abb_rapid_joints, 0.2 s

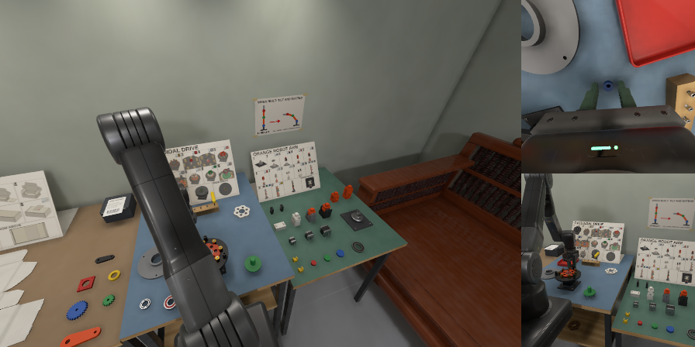R joints -17 53 92 0 36 118, 541 76 16, 0 0 -100, 98 -20 0, 36. Torso joints 482. Base. Camera -85 -29 740, 76 -27 -58, -33 -94 0
MoveAbsJ [-16.5,52.7,91.6,0.3,35.6,118.1], vmax, fine, tool0;
g_MoveTo 35.5;
Set_torso [481.8];
Set_base [0.0,0.0,0.0];

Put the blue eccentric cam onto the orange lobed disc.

MoveAbsJ [-16.6,53.0,91.6,0.3,35.4,118.1], vmax, fine, tool0;
Set_base [0.0,-0.1,0.0];
